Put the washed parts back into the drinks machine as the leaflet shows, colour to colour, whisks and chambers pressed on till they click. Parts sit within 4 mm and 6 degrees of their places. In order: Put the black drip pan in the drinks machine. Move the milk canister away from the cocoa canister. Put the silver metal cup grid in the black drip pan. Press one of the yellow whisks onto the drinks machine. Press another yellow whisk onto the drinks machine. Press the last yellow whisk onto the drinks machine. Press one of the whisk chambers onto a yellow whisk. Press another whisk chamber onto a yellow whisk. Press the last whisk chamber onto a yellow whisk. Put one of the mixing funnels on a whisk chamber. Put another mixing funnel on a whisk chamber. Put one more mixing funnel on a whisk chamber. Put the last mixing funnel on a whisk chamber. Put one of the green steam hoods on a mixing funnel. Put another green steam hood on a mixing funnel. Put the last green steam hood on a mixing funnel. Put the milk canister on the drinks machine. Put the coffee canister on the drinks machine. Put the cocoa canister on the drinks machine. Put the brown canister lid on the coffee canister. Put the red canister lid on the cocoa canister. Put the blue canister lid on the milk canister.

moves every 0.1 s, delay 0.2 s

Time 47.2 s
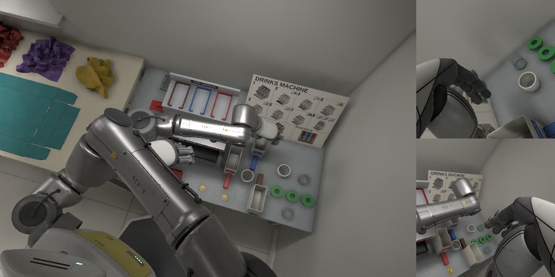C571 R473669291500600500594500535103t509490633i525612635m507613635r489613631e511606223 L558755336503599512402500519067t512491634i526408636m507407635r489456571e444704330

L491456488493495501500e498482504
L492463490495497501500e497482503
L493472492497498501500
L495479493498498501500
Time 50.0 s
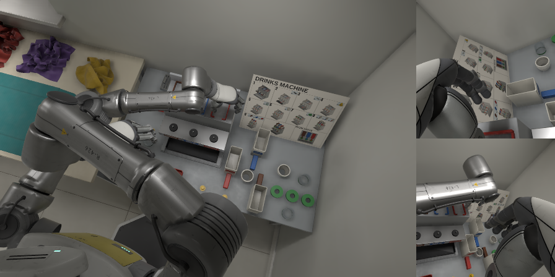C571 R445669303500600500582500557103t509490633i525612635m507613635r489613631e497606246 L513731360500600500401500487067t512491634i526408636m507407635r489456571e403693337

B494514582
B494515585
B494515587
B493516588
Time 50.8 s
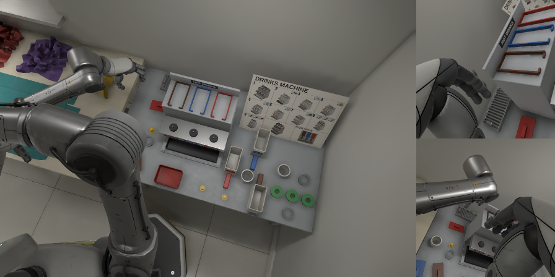C571 R380669305500600500544500590103t509490633i525612635m507613635r489613631e451606282 L413731388500600500420500440067t512491634i526408636m507407635r489456571e324693312

B494514579
B494513574
B495513569
B496511564
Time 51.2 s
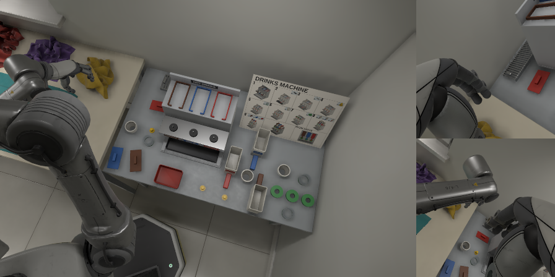C571 R352669295500600500522500597103t509490633i525612635m507613635r489613631e427606289 L364731383500600500436500423067t512491634i526408636m507407635r489456571e296693289

B496510558
B497509551
B497508543
B498506535
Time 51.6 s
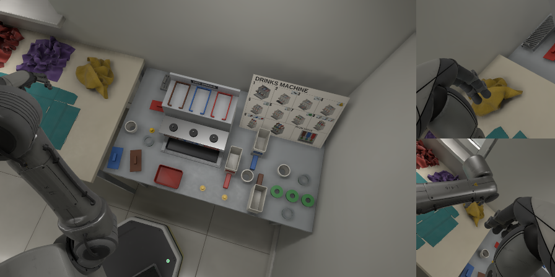C571 R332669283500600500505500600103t509490633i525612635m507613635r489613631e408606291 L329731372500600500451500413067t512491634i526408636m507407635r489456571e279693268

B498505527
B499503519
B499502511
hold
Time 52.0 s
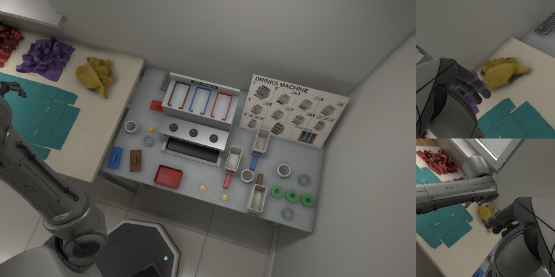C571 R323669275500600500495500600103t509490633i525612635m507613635r489613631e399606290 L311731363500600500459501409067t512491634i526408636m507407635r489456571e272693257

hold
hold
hold
hold
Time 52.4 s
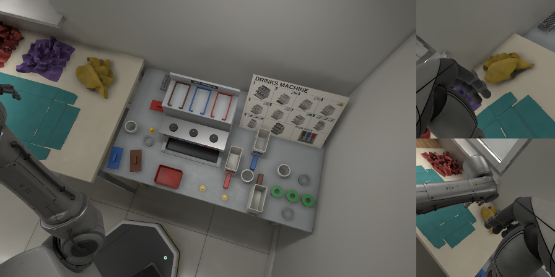C571 R322669274500600500494500600103t509490633i525612635m507613635r489613631e398606290 L309731362500600500460500408067t512491634i526408636m507407635r489456571e272693256

hold
R500501499 L500501498
R501507499e498509502 L501507499e502509501
R501516499e498518502 L501516499e502517501
R501524499e498524502 L501524499e502524501
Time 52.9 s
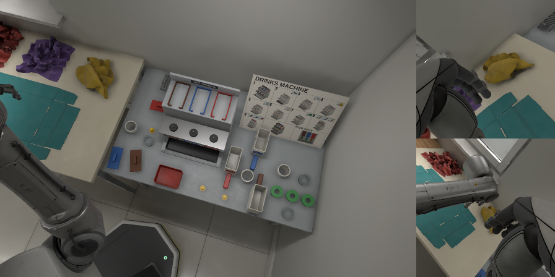C571 R322669274500600500494500600103t509490633i525612635m507613635r489613631e398607290 L309732362500600500460500408067t512491634i526408636m507407635r489456571e272694256

R500526499e497525502 L500525499e501526501
R500525498e497524502 L500525499e502526501
R500522498e498523502 L500522498e502524501
R501520498e499522502 L501519498e502522501
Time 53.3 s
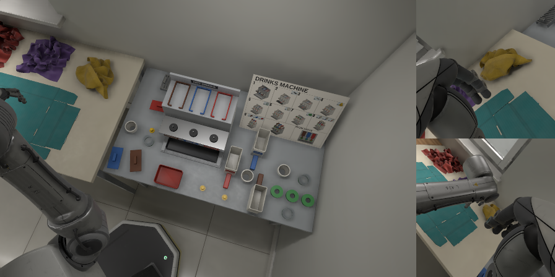C571 R322680274500600500494500600103t509490633i525612635m507613635r489613631e398616290 L309742362500600500460500408067t512491634i526408636m507407635r489456571e272704256

R501518499e499522501 L501517498e502521501
R501514499e501521500 L501514499e502518502
Re500514500
hold
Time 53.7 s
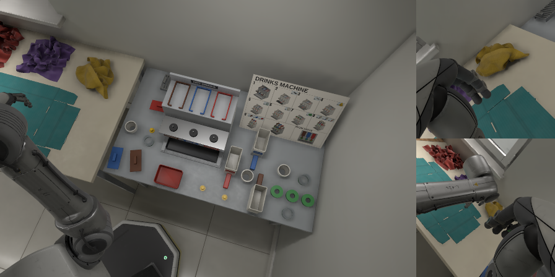C571 R322688274500600500494500600103t509490633i525612635m507613635r489613631e398625290 L309750362500600500460500408067t512491634i526408636m507407635r489456571e272713256

hold
hold
hold
L500500499
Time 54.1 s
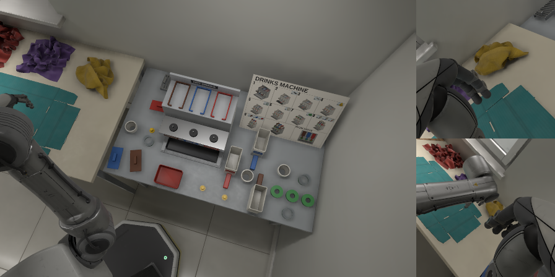C571 R322689274500600500494500600103t509490633i525612635m507613635r489613631e398626290 L309751362500600500460500408067t512491634i526408636m507407635r489456571e272713256

Ri499500500m500493500r500498500
Ri496500500m499472494r499479500
Ri493500500m499446474r499445485
Ri493500499m500446451r500438458
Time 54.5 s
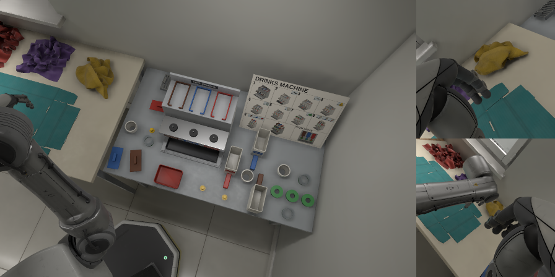C571 R322689274500600500494500600103t509490633i524612635m506608635r489611631e398626290 L309751362500600500460500408067t512491634i526408636m507407635r489456571e272713256

Rr501458444
Ri498502499m501490478r502486458
Rr501498482
Rm500499494r501500495
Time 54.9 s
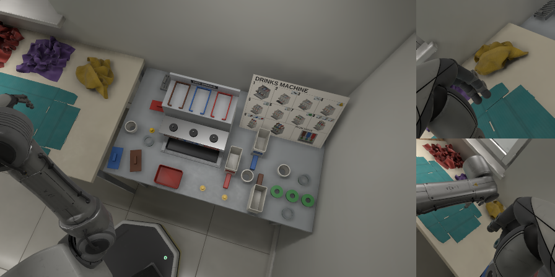C571 R322689274500600500494500600072t509490633i517608636m506548588r488544582e398626290 L309751362500600500460500408067t512491634i526408636m507407635r489456571e272713256

R501500500t501504501i499500500m500500494r500500498
R505504505500501501500t501507501i500496500
R510509512500503501500t502509500i500493500
R518514521500505502500t501510500i500491500
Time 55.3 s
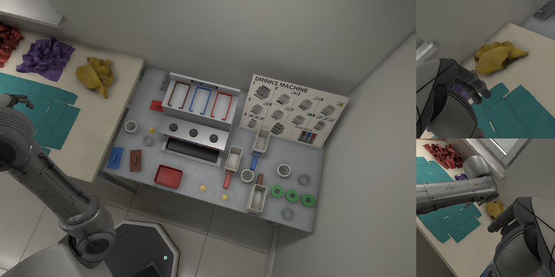C571 R322689274500600500494500600071t509491633i516609635m506547581r489543572e398626290 L309751362500600500460500408067t512491634i526408636m507407635r489456571e272713256

R523518529500507503500t502510500i500491500
R528521535500509504500t502510500i500490500e527511524
R530524537500510504500t502511500i500489500e530512523
R531525538501511505500t502511500i500489500e530514523
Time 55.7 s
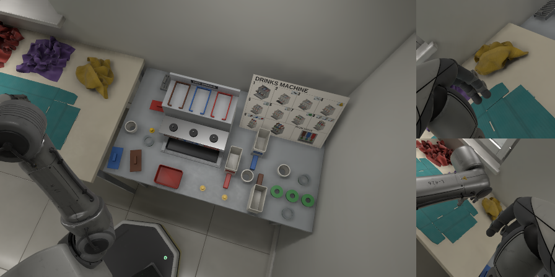C571 R328694282497600500500500600053t511503634i516598636m506547580r489543571e405628297 L309751362500600500460500408067t512491634i526408636m507407635r489456571e272713256

R531525538501512505500t502510500i500490500e530516523
R531524539502513505500t501509500i500490500e529516521
R531525539502513505500t501508500i500489500e529518520
R530525538502513505500t501507500i500489500e528519519
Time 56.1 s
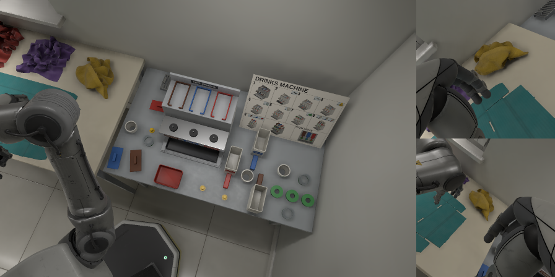C571 R342706301489599501518501598031t513518634i516583636m506547580r489543571e421635308 L309751362500600500460500408067t512491634i526408636m507407635r489456571e272713256

R530525538502514505500t501507500i500494499e527519517
R530524537503515505500t500502500i501494499
R531524537504515506500t501519495i503478493m500500498r500500498
R530524537504515506500t500501500i499499500m500500501r500500501
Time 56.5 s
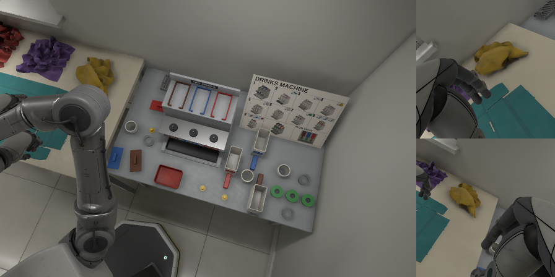C571 R354717318481598506536501593016t515527634i517572635m506547580r489543571e434643315 L309751362500600500460500408067t512491634i526408636m507407635r489456571e272713256

R530525538504516506500t500500501m500500501r500500501
R530525538505516505500r500500501e520519509
R530525538505516505500e518518507
R529524537506516505500
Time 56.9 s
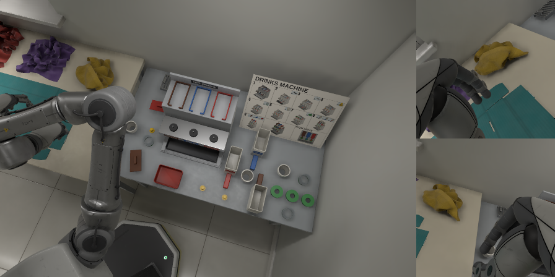C571 R367728334475596515555501583010t515531634i517568635m507547581r489543572e445653319 L309751362500600500460500408067t512491634i526408636m507407635r489456571e272713256

R530524537506516505500
R530524538506517504500
R530524538506517504500
R529525538507517504500e509522510
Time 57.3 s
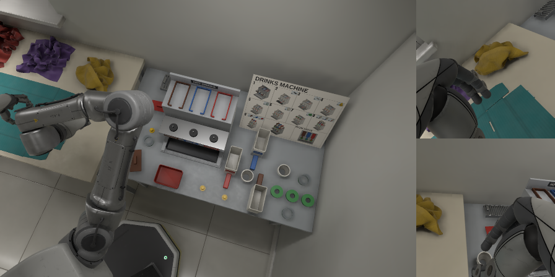C571 R379738350473592528572501569012t515530634i516570635m507547581r489543572e453661322 L309751362500600500460500408067t512491634i526408636m507407635r489456571e272713256

R528524538507516504500e506522510
R529524538507516503500
R529524539508517503500
R529524538508517503500
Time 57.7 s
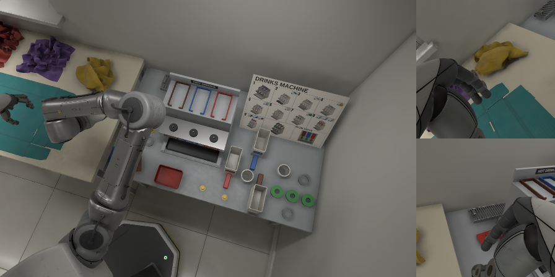C571 R390748365475588539585501553012t515531634i516570635m507547581r489543572e457668325 L309751362500600500460500408067t512491634i526408636m507407635r489456571e272713256

R528524538508516502500e496520511
R528524539507515501500
R528524539507515501500
R528523539508515501500
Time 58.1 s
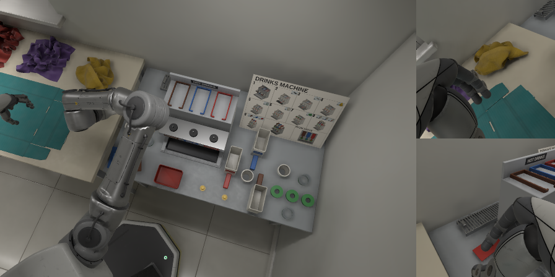C571 R402758381482583553595500532012t515531634i516570635m507547581r489543572e457675328 L309751362500600500460500408067t512491634i526408636m507407635r489456571e272713256

R528524538508515501500
R528524539507514501500
R527524539507514500500e479519515
R527524539506513500500e475521516
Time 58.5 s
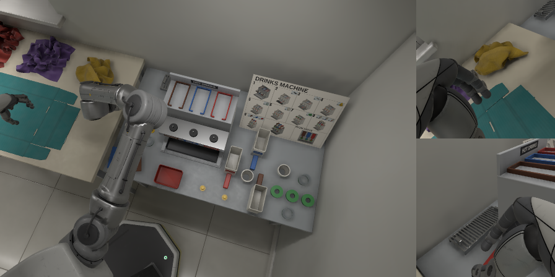C571 R416770400494577564600500509012t515531634i516570635m507547581r489543572e452684334 L309751362500600500460500408067t512491634i526408636m507407635r489456571e272713256

R527524539506512500500
R527524539506512499500
R527524539506511499500
R525524537506510499500
